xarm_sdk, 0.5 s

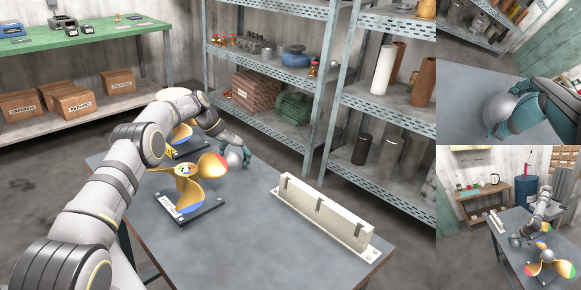R 589 276 22, 0 0 -100, 68 -74 0, 61, tips 13 4 106, 18 75 106, 4 78 105. Base. Camera 64 -340 589, 51 67 -53, 79 -61 -1
arm.set_servo_cartesian([589.0, 275.6, 22.2, -179.9, 0.1, 42.7])
arm.set_gripper_position(638)
arm.move_thumb(12.8, 3.7, 106.0)
arm.move_index(17.6, 75.3, 106.0)
arm.move_middle(3.8, 78.4, 105.3)
base.move(0.0, 0.0, 0.0)

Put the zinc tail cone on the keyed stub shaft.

arm.set_servo_cartesian([589.1, 275.6, 21.0, -179.9, 0.0, 42.7])
arm.set_gripper_position(665)
arm.move_thumb(12.9, -3.3, 104.9)
arm.move_index(17.6, 74.8, 105.2)
arm.move_middle(3.5, 74.6, 105.4)
